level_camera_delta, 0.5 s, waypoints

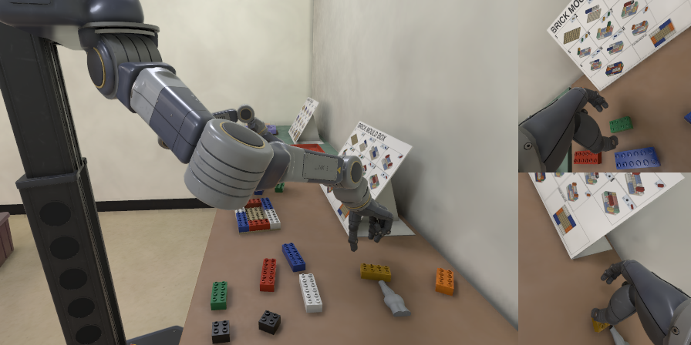R 246 404 647, 1 100 -1, 84 0 55, 58, tips 15 10 125, 24 83 126, 7 84 126, -10 41 66, -22 39 60. L 58 358 1138, 0 100 0, -100 0 -4, 58, tips 15 -10 124, 23 -83 125, 6 -83 125, -10 -40 66, -21 -39 59. Base. Camera 465, -1 32 95, 100 3 0

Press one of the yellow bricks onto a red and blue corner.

R505507455500431500499t500500500i500499500m500500500r500500500l500500500 L500500500500500500499t500500500i500500500m500500500r500500500l500500499 B500500500
